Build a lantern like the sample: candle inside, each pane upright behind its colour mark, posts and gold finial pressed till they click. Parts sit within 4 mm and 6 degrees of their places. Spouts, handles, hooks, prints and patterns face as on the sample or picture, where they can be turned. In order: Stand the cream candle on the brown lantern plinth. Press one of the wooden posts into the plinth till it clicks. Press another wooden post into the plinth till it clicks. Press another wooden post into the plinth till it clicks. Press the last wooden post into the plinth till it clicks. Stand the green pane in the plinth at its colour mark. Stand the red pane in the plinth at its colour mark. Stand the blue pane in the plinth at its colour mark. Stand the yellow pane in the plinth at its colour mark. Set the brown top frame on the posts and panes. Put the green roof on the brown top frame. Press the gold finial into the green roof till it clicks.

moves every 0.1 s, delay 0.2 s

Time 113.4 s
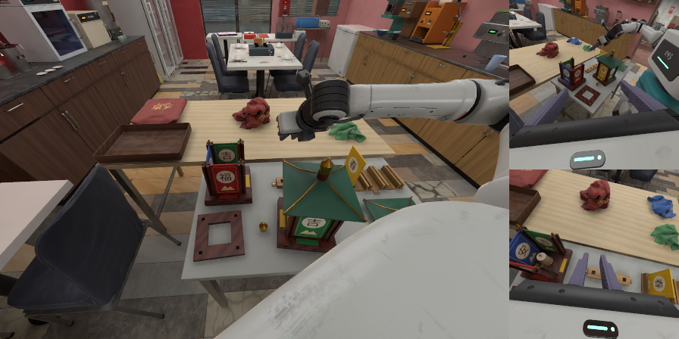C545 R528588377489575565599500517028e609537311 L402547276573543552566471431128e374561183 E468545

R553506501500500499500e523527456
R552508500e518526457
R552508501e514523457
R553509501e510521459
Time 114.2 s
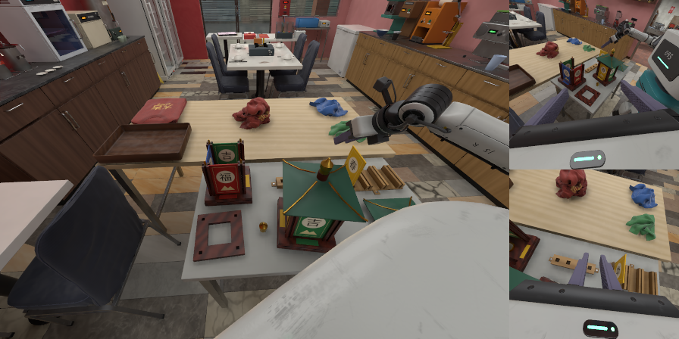C545 R571594379490576565598499517028e624556277 L402547276573544552567471431128e374561183 E468545

R539524502510506501500
R531523506509505501500
R521520508506503500500
R512515509504502500500
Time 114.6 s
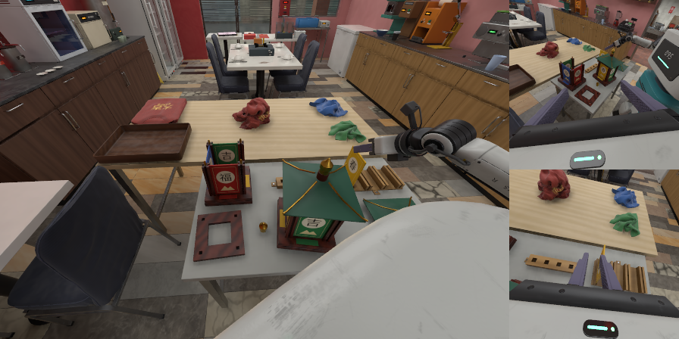C545 R593605379494565575600499509028e623565258 L402547277573544552567471431128e374561183 E468545

R505509508
R501505505
R499502503
hold
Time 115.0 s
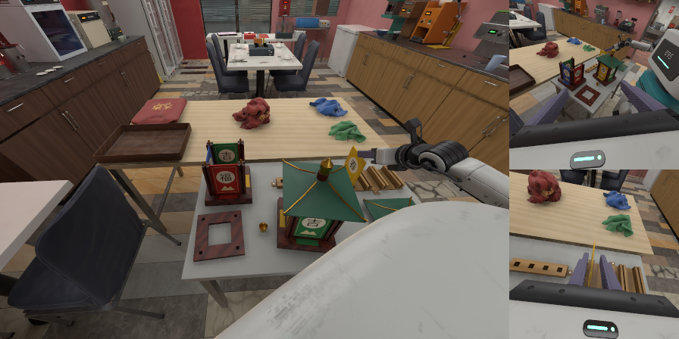C545 R598611383496561579600498507028e622567258 L402547276573544552567471431128e374561183 E468545

hold
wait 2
R500502502
R499505505
R498509511
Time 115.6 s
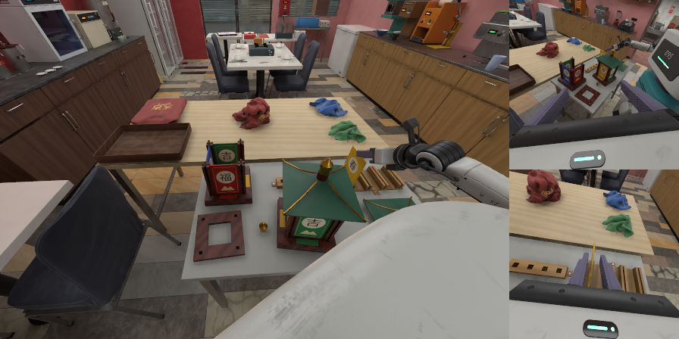C545 R598611384496562579600498507028e622567259 L402547277573544552567471431128e374561183 E468545

R498513515e498506514
R499514518
R499514517
R499510513
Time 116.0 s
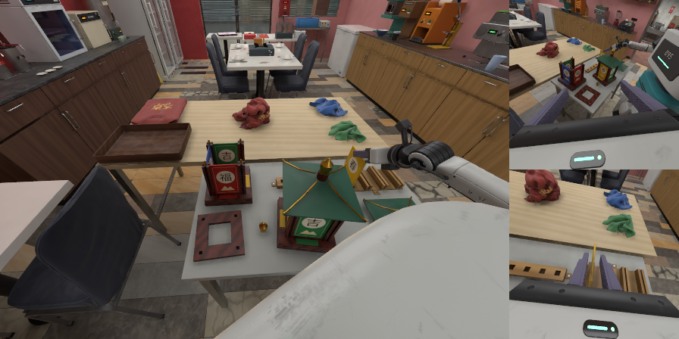C545 R597615388496562579600498507028e622569263 L402547276573544552567471431128e374561183 E468545

R500507508
R500503504
hold
R500500500
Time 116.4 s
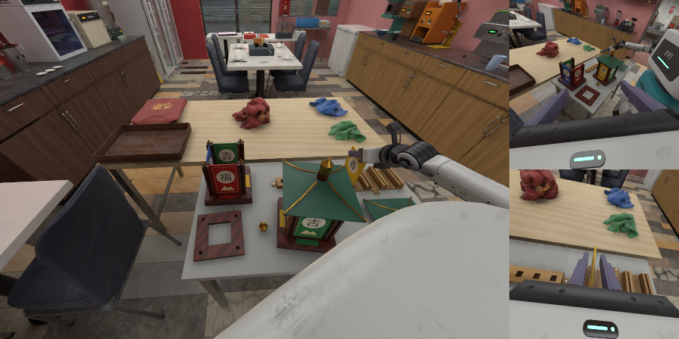C545 R597620394496562579600498506028e621569270 L402547276573544552567471431128e374561183 E468545

hold
R500500500500500500472
R500500500
hold
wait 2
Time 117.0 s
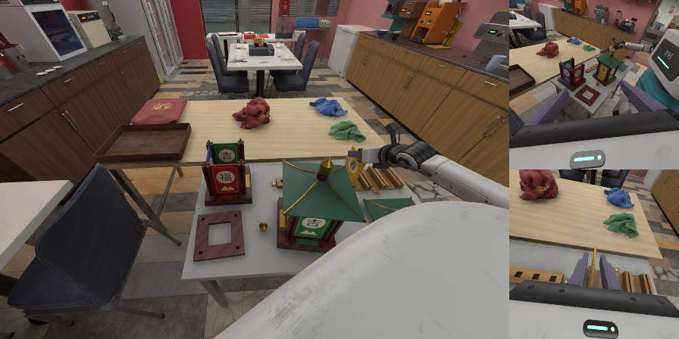C545 R597620394496562579600498507028e621569270 L402547277573544552567471431128e374561183 E468545

hold
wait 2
R500497500
R500492500
R499484500
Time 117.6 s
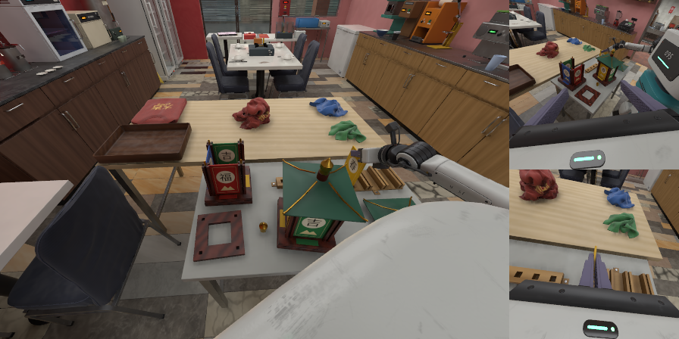C545 R597620394496562579600498507004e621569270 L402547277573544552567471431128e374561183 E468545

R498478499
R494473499
R488471500e500499503
R478474499e499500507
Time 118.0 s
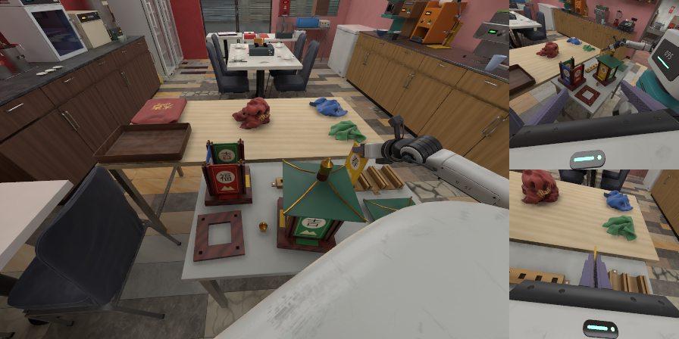C545 R596612394496562579600498507004e622566270 L402547277573544552567471431128e374561183 E468545

R468477498e499498512
R460479498e499496518
R454481498
R452481498e500478530
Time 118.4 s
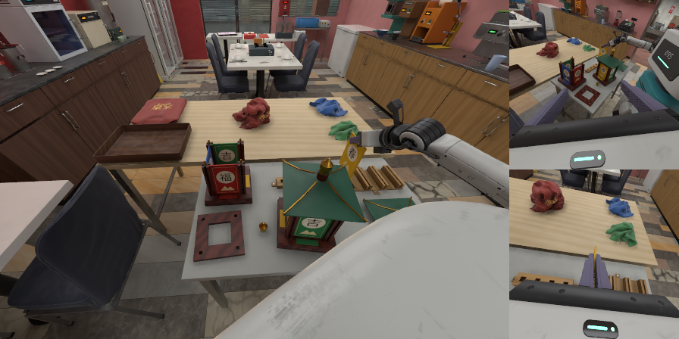C545 R585601393496562579600498506004e622566275 L402547277573544552567471431128e374561183 E468545

R452481497e500464534
R451483497e496460538
R450483497500499501500e490462540
R450483497
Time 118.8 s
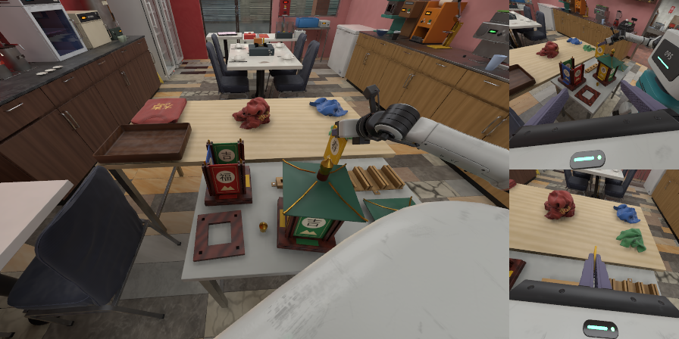C545 R563592392496562579600498506004e620552290 L402547277573544552567471431128e374561183 E468545

R451482497
R452481497500500501500
R452482497
R452482497e465469536
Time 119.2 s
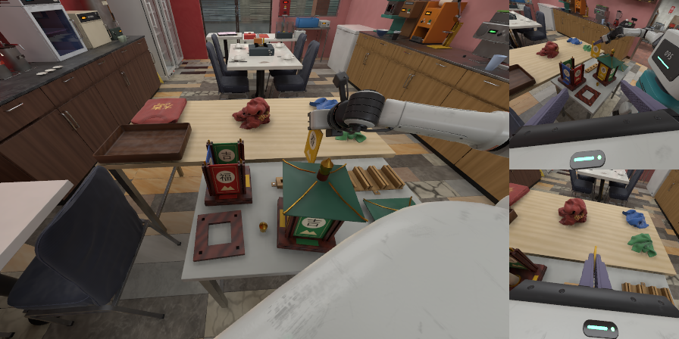C545 R541584391495561579600499507004e611539308 L402547276573544552567471431128e374560183 E468545

R452482497e462470533
R451481498e460472529
R451483497
R451482497500499501500
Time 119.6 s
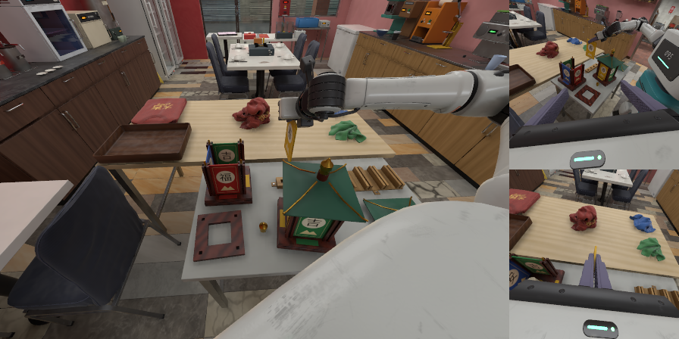C545 R520577389495562579600499507004e594526324 L402548277573544552567471431128e374561183 E468545

R451482497
R453483497
R455484497e456482509
R463490497
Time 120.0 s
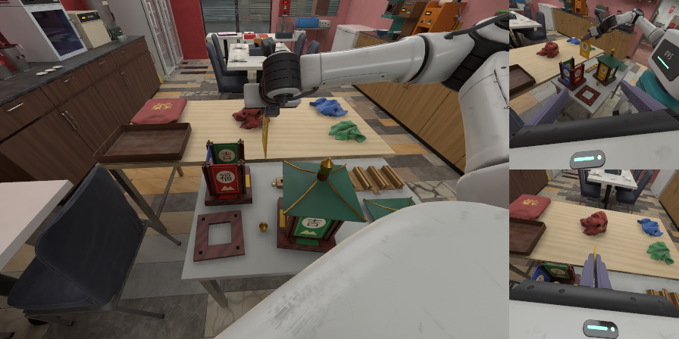C545 R500569388494562579600500507004e579519330 L402547277573544552567471431128e374560183 E468545

R472497498
R484505499
R493509500
R498509500
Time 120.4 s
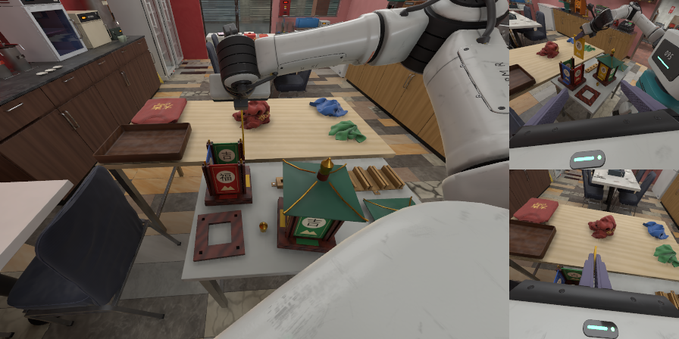C545 R484565387494562579600500507004e562514333 L402547277573544552567471431128e374560183 E468545

R499506500
hold
hold
hold
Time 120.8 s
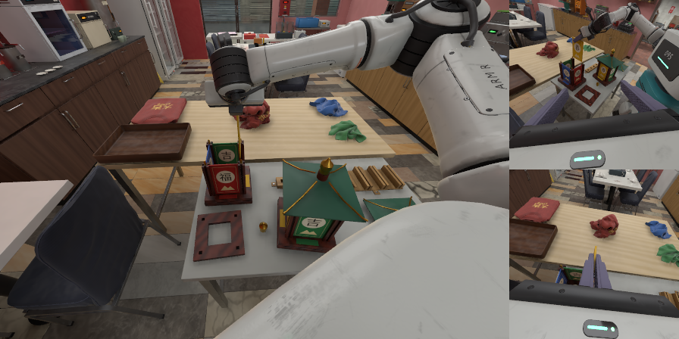C545 R482569387494561579600500508004e560515334 L402547276573544552567471431128e374560183 E468545

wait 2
R501503500
R502506499
R501510499
R500511500
R500510500
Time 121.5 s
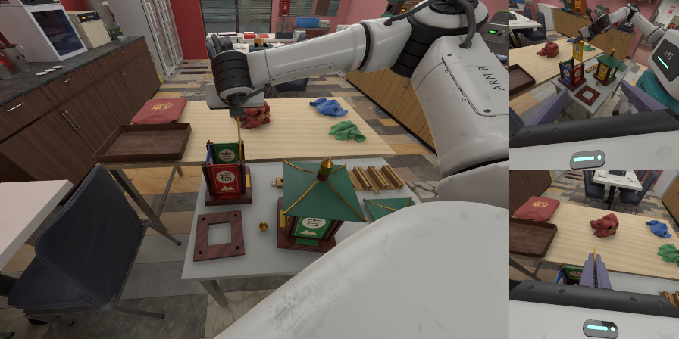C545 R482571386494562579600500508004e560517335 L402547276573544552567471431128e374560183 E468545

R500507499
R500503500
R500501500
hold
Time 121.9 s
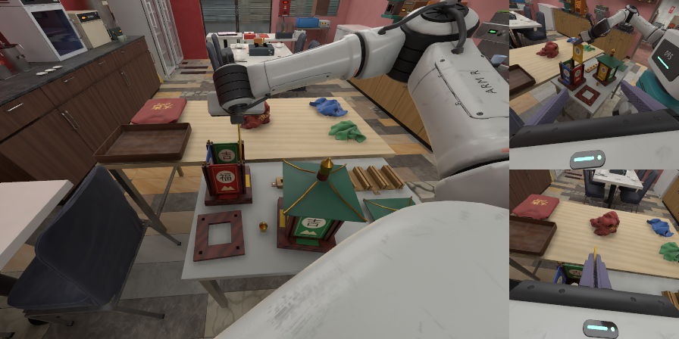C545 R482575386494561579600500508004e560518335 L402547276573544552567471431128e374560183 E468545

hold
R500505500
R500511500
R500521500e496505502
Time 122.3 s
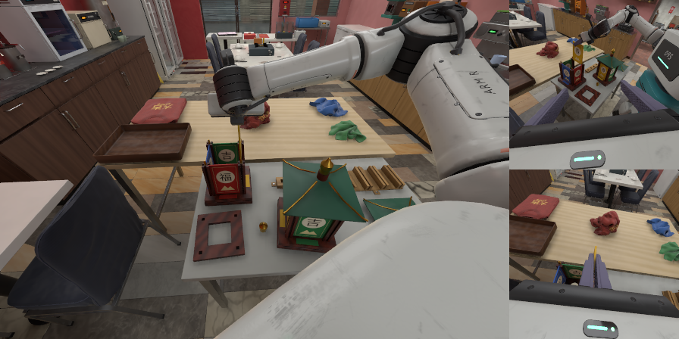C545 R482576386494562579600500508004e560519335 L402547277573544552567471431128e374560183 E468545

R500530500
R500535500
R500537500
R500537500
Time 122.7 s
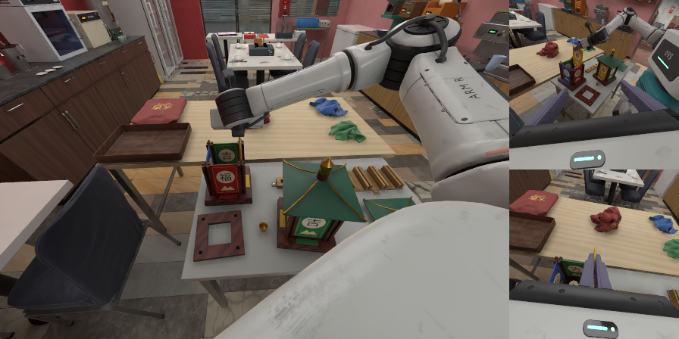C545 R482586387494561579600500508004e558521336 L402547277573544552567471431128e374560183 E468545

R500536499e491514503
R500533499
R500530500
R501523500
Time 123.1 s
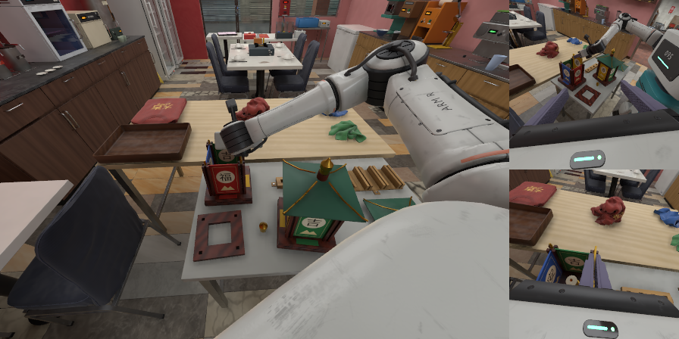C545 R482602386494561579600500508004e555529338 L402547276573544552567471431128e374560183 E468545

R500516499
R500509500
R500504500
R500501500
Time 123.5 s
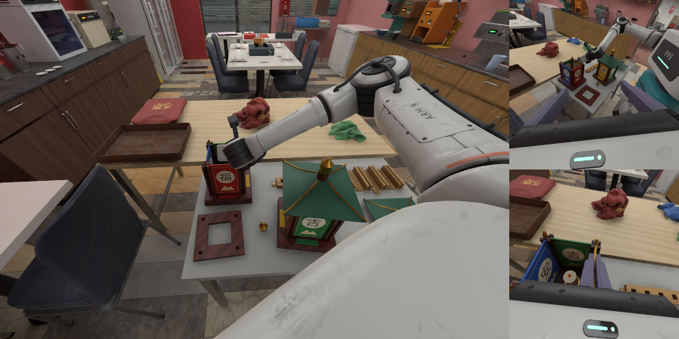C545 R482612386494561579600500508004e552535339 L402547276573544552567471431128e374560183 E468545

hold
hold
R500500500500500500524
hold
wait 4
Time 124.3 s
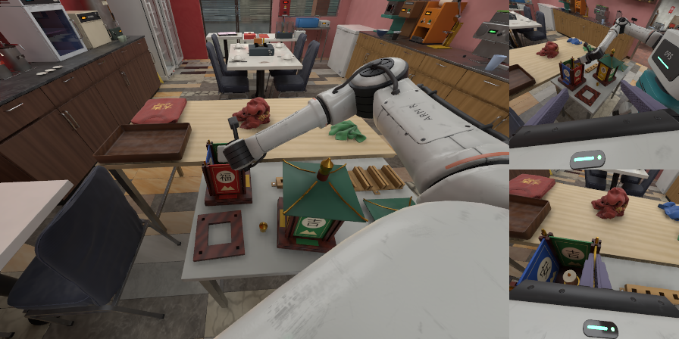C545 R482612387494562579600500508004e552535339 L402547277573544552567471431128e374560183 E468545

hold
hold
R500498497
R500495493
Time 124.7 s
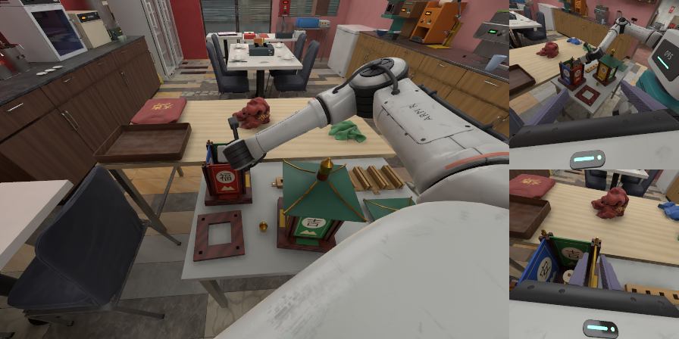C545 R482612387494561579600500508028e552535339 L402547277573544552567471431128e374560183 E468545

R501490488
R502485483
R503477480500499499500
R504469480500497500500e512482497
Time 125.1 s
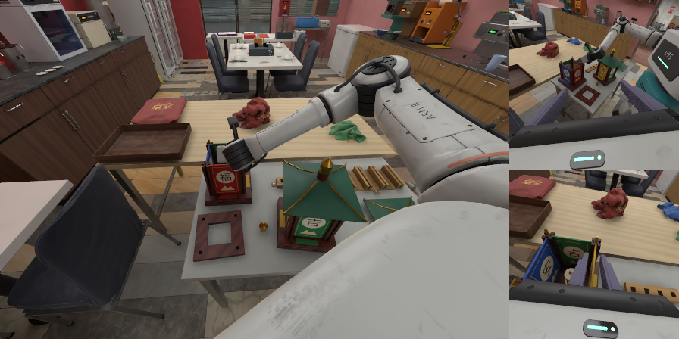C545 R482609382494561579600500508028e553533339 L402547276573544552567471431128e374560183 E468545

R506462483501494500500e521478495
R507456486502492500500e526476492
R508453489502491500500
R508451490502491500500
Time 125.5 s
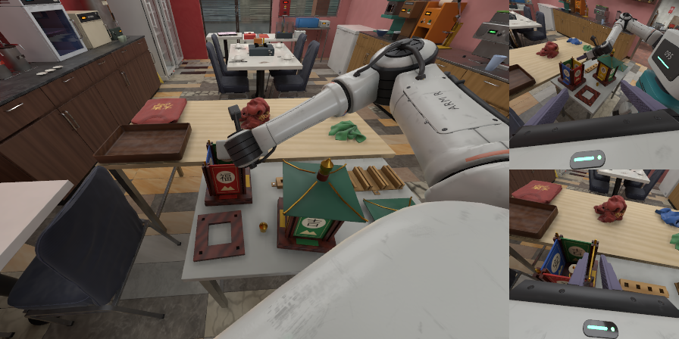C545 R485594374488560579599500515028e562524336 L402548277573544552566471431128e374561183 E468545

R508455491502492501500
R506462493501493501500
R504474496501495500500e518491490
R502485498501497500500
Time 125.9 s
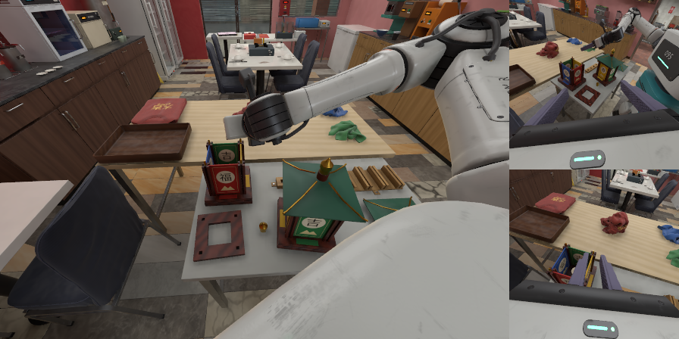C545 R488574370477558578596501528028e577519331 L402547277573544552567471431128e374561183 E468545

R501493499
hold
hold
hold
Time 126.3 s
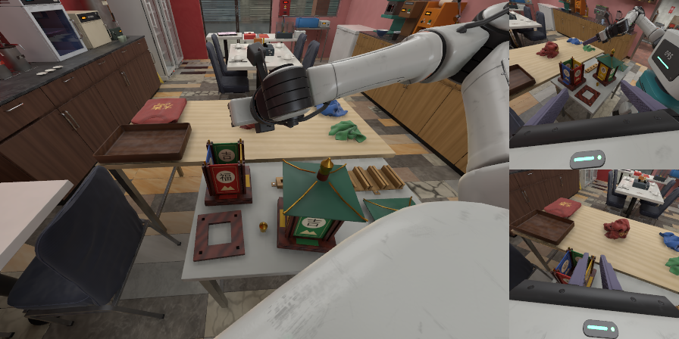C545 R489567369474557578595500532028e580517329 L402547276573544552567471431128e374560183 E468545

B500500496
B500500486
B500500470
R502500500 L501500501 B500500456
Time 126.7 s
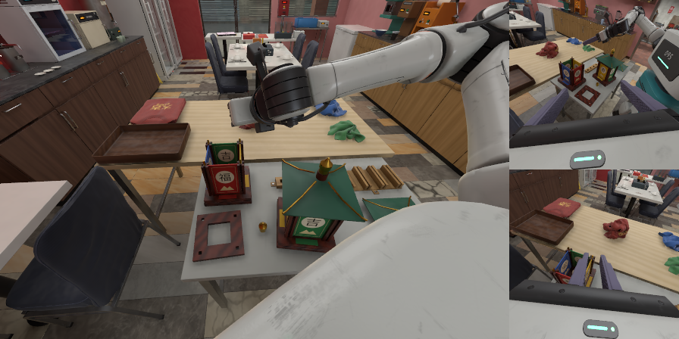C545 R489567369474557578595500532028e580517329 L402547277573544552567471431128e374560183 E468545

B500500444
L501500501 B500500436
R501500500 B501500432
B501500433
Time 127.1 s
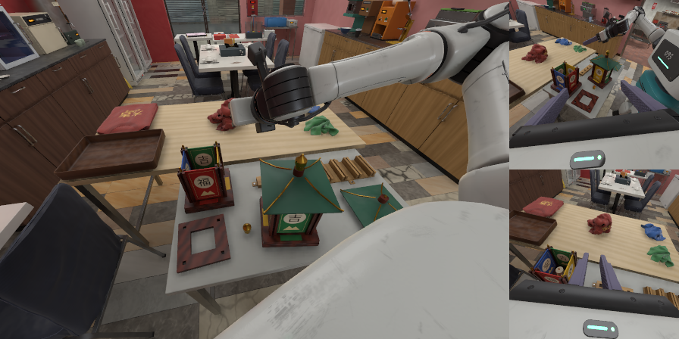C545 R489567369474557578595500532028e580517329 L402547277573544552566471431128e374561183 E468545

B500500436
B500500443
B500500454
R499500500 B500500468
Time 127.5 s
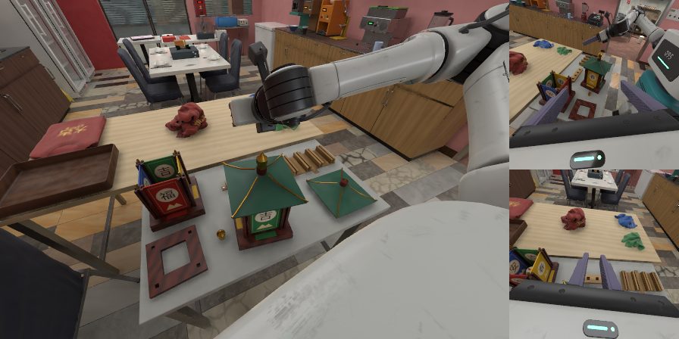C545 R490567369474557578595501532028e580517329 L402547277573544552566471431128e374561183 E468545

R498500500 L499500499 B500500483
R498500500 L499500498
hold
hold
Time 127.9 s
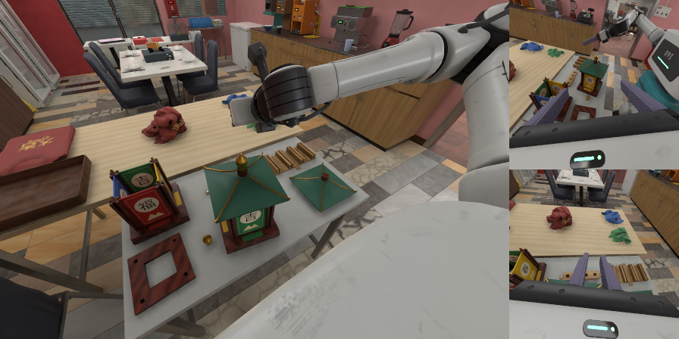C545 R489567369474557578595501532028e580517329 L402547277573544552566471431128e374561183 E468545

R500500500
hold
hold
L501506500500500500460
L503513500501501501460
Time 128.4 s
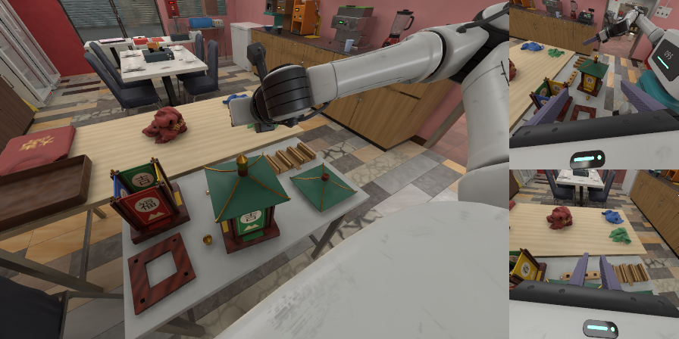C545 R489567369474557578595500532028e580517329 L402547276573544552567471431128e374560183 E468545

L505524499501502503460
L506535499501502503460
L508544500502503504462
L510550500503503505500
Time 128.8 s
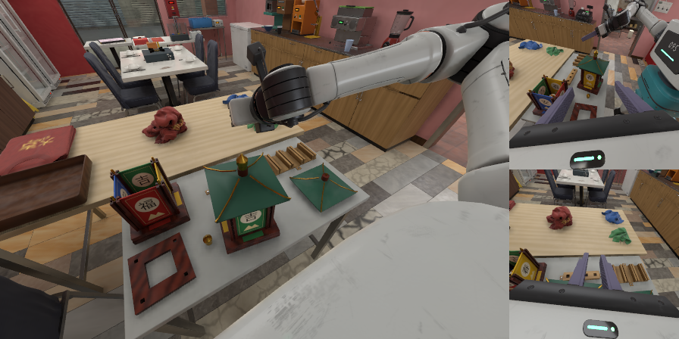C545 R489567369474557578595500532028e580517329 L404558276573545551566474429082e376563179 E468545

L511552499503503505500
L510553499502503505500
L510553500502504505500
L511553500502504505500
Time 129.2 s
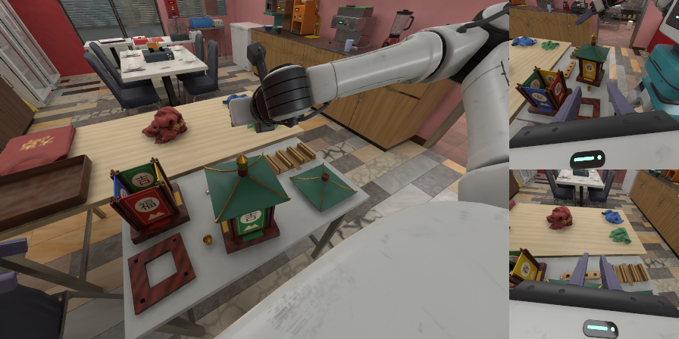C545 R489567369474557578595500532028e580517329 L408578276572548550564481426062e379568174 E468545

L511552499502503505500
L510552499502503505500
L509553499502503505500
L510553500502503505500
